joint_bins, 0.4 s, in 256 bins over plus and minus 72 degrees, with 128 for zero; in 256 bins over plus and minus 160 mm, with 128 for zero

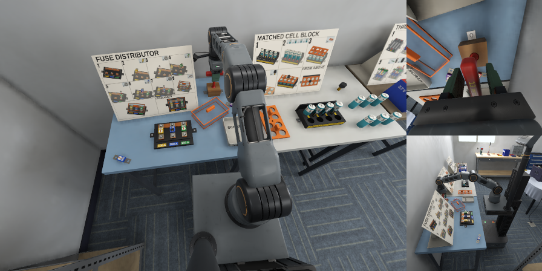R joints -5 56 48 0 77 -89, 669 58 116, -1 0 -100, 100 7 -1, 46. Torso joints 498. Base. Head -4 60. Camera 7 162 649, 50 -3 -87, -7 -100 0

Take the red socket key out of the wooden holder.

128 128 128 128 128 129 4 128 128 128 128 128 128
